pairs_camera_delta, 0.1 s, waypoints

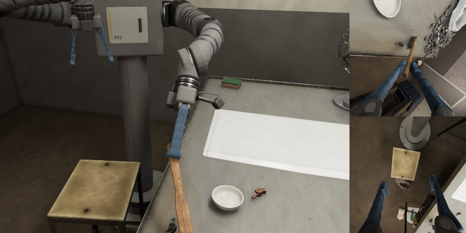R -308 -209 1075, 1 88 48, 97 -13 23, 124. L -2 91 711, -19 95 -25, 8 -24 -97, 12. Camera 1442, 0 -88 -48

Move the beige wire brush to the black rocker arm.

L: position x=+1 y=-18 z=-7 rotation rx=-0.2 ry=-0.2 rz=-0.2 grip=-12
